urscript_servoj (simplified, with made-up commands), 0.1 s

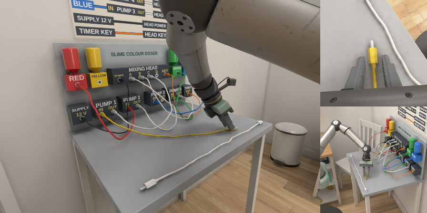R joints -47 62 -71 115 33 49 78, 448 -144 26, -23 -49 -84, -90 43 0, 25. Torso joints 432. Camera 127 422 287, 76 -58 -28, -61 -79 -4
servoj([-0.8180, 1.0867, -1.2364, 2.0069, 0.5807, 0.8622, 1.3688])
rq_move(196)
set_torso([0.432])

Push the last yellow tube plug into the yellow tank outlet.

servoj([-0.8000, 1.0936, -1.2173, 2.0163, 0.5933, 0.8332, 1.3589])
